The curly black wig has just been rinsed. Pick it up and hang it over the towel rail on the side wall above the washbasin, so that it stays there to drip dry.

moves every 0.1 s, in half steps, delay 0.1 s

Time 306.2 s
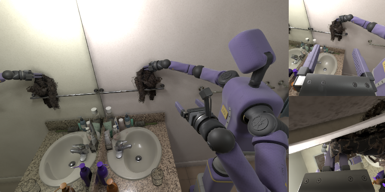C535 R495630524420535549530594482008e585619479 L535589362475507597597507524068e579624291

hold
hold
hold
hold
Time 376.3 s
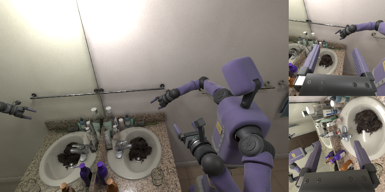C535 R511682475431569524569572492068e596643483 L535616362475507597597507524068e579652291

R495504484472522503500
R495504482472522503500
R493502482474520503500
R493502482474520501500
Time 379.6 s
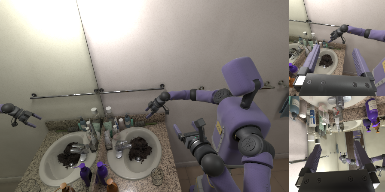C535 R496684454434575497504500400068e580659473 L535616362475507597597507524068e579652291

R504514500e496518498 L504514498e496516500
R504520500e496526496 L504522498e496524502
R502526500e496532496 L504528500e496530502
R502536500e496538496 L504536500e496536502
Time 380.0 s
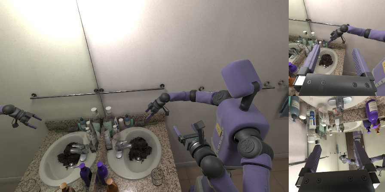C535 R496687454434575497504500400068e580662473 L535620362475507597597507524068e579655291

R504542500e496542496 L504542500e498542502
R504546500e498542498 L504546500e500544502
R502542500e496542498 L504544498e498542502
R502540500e494544496 L504542498e496542500
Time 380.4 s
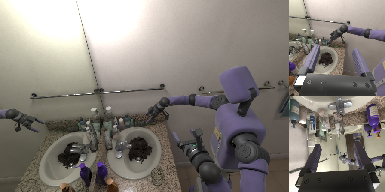C535 R495697454434575497504500400068e580671473 L535629362475507597597507524068e579664291

R504542498e496546496 L504544500e496544502
R504538498e496542498 L504538500e494540502
R504536500e496540498 L504538498e494538500
R502538500e496542498 L504540498e496540500
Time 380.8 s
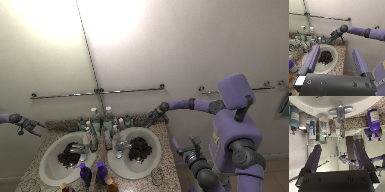C535 R495706454434575497504500400068e580680473 L535638362475507597597507524068e579673291

R502542500e496544498 L504542500e496542502
R502538500e496542498 L502540500e494542502
R504536500e496540498 L502538500e494540502
R504536500e496540498 L504536500e494538500
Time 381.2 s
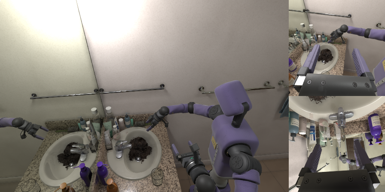C535 R495715454434575497504500400068e580689473 L535648362475507597597507524068e579682291

R502540500e496542498 L504540498e496540500
R502540500e494544498 L504540498e496542500
R504540500e496544498 L504542500e494542500
R504538500e496544498 L504540500e494542500
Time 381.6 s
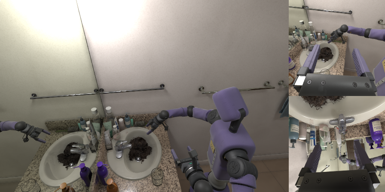C535 R495724454434575497504500400068e580698473 L535656362475507597597507524068e579691291

R502540500e494544498 L504540500e494542502
R502540498e494542498 L504540498e494542500
R502540498e494544498 L502540498e494542500
R504542500e496546498 L504542500e494544500
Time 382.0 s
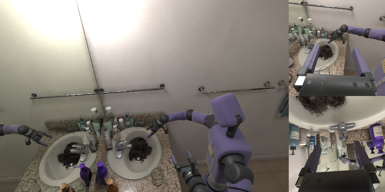C535 R495733454434575497504500400068e579708474 L535666362475507597597507524068e578701291

R504542500e496546498 L504542500e496544500
R502538500e494542498 L504542500e496542500
R502538500e494542498 L504540500e494542500
R502540500e496544498 L504540498e494544500
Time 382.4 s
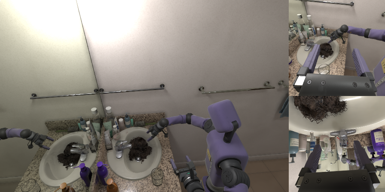C535 R495743454434575497504500400068e579717474 L535675362475507597597507524068e578710290

R502538500e494542500 L504538498e494542500
R504540500e494544500 L504540500e494542500
R504544500e496546498 L504544500e494544500
R502540500e494544498 L504542500e494544500
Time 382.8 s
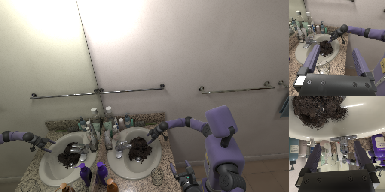C535 R495752454434575497504500400068e579726475 L535684362475507597597507524068e578719290

R502536500e494544500 L504540500e494542500
R502534500e494544500 L504536498e492538500
R504528500e494540500 L504528498e490534498
R504520500e494530500 L504520500e492526500
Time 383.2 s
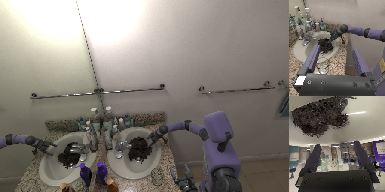C535 R495761454434575497504500400068e579736475 L535693362475507597597507524068e577729290

R502514500e494520498 L504514500e496516500
Le498508500
hold
hold
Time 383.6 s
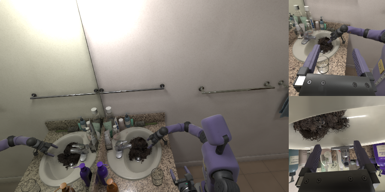C535 R495764454434575497504500400068e578740476 L535696362475507597597507524068e576732290

hold
R502500500504498496500
R502498498510494490500
R500496498515492481500
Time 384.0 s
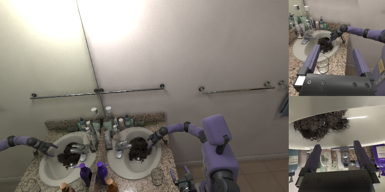C535 R495764454436576498505502400068e578740475 L535696362475507597597507524068e576733290

R500494498517490477497
R500494498519488475500
R500494498519488475500
R500494498519488475500
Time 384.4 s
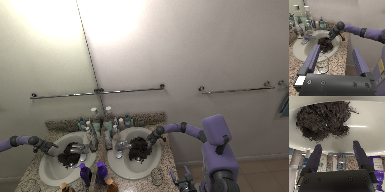C535 R495763454450586504515514402065e570738472 L535696362475507597597507524068e576733290

R502494500521488475497
R502492500521488477500
R500492500519488477500
R500494500519488475500
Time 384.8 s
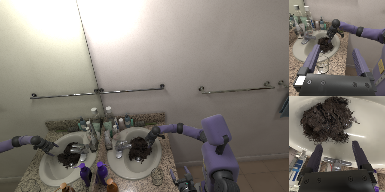C535 R495761454466593514528524407062e562735468 L535696362475507597597507524068e576733290

R500492498519490477500
R502492498515492481500
R502494500511492485497
R502498502506496492497
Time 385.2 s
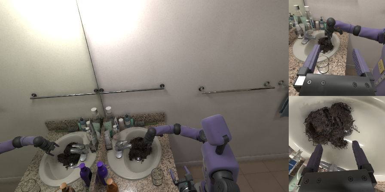C535 R494760454480595524539530413062e555731462 L535696362475507597597507524068e576733290

R504498500502500498497
hold
hold
R502500502
hold
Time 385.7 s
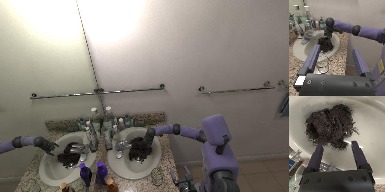C535 R494760454482595526540531414059e553730461 L535696362475507597597507524068e576733290

hold
L504500500
hold
L504502500
R502508500e496500502 L502510500e496512502
R502524500e496510504 L502524500e494526502
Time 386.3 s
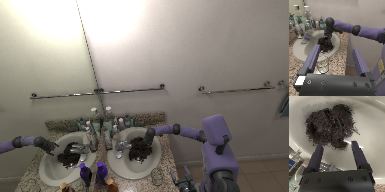C535 R494760454482595526540531414059e553730461 L535697362475507597597507524068e576733290

R502540500e496526504 L502538500e494540502
R502550500e496536504 L502550500e496550504
R502546500e494538504 L502548500e496550502
R504542500e494540502 L504542500e494546500
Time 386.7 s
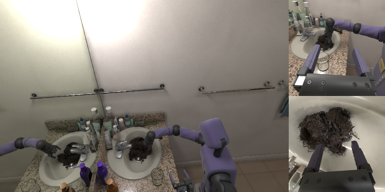C535 R494770454482595526540531414059e553735463 L534706362475507597597507524068e576741290

R504540502e494540502 L504540500e492544500
R504538502e492538502 L504540500e492542500
R502538500e492538502 L504540500e492544500
R502536500e492538502 L506536500e490542500
